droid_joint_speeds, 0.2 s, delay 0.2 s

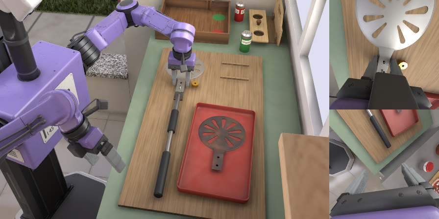R joints 153 56 66 127 86 95 -45, 408 -159 185, 41 11 -90, 90 -16 40, 94. L joints 131 89 62 120 54 125 -87, 398 384 32, 0 0 -100, 97 26 0, 40. Torso joints 599. Camera 793 -631 969, -30 64 -71, 91 41 -1

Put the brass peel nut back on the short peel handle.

[0.00, 0.00, 0.00, 0.00, 0.00, 0.00, 0.00, 0.00, 0.06, -0.22, 0.04, -0.28, 0.07, 0.09, -0.14, 0.53, 0.000]
